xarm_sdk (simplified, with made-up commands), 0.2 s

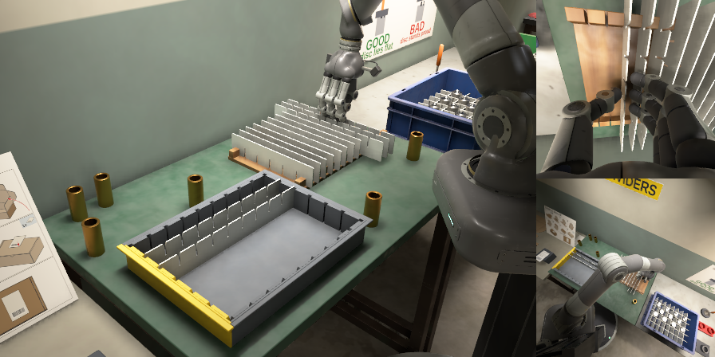R 320 -544 929, 9 11 -99, 61 78 14, 11, tips 0 -19 176, 30 16 178, 0 16 178, -30 18 178. Base. Camera 433 822 1501, 5 -86 -51, -100 -7 2
arm.set_servo_cartesian([319.9, -544.4, 928.6, 171.8, 0.0, 142.2])
arm.set_gripper_position(64)
arm.move_thumb(0.0, -18.7, 175.9)
arm.move_index(30.3, 16.2, 178.2)
arm.move_middle(0.0, 16.1, 178.0)
arm.move_ring(-30.3, 17.6, 177.8)
base.move(0.0, 0.0, 0.0)

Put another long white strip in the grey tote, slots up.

arm.set_servo_cartesian([319.3, -544.9, 922.0, 171.8, 0.1, 142.1])
arm.set_gripper_position(15)
arm.move_thumb(0.0, -13.7, 175.9)
arm.move_index(30.3, 11.2, 178.2)
arm.move_middle(0.0, 11.1, 178.0)
arm.move_ring(-30.3, 13.6, 177.8)
base.move(0.1, 0.0, 0.0)
